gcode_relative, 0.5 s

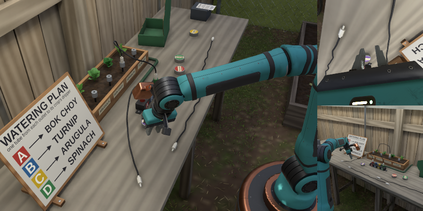R 608 354 953, 31 -10 -95, 58 81 10, 28. Camera 187 1104 1778, 36 -68 -64, -88 -47 0

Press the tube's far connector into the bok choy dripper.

G91 G1 X-11.1 Y92.7 Z-22.2 A10.3 B17.5 C-4.8 S28.0
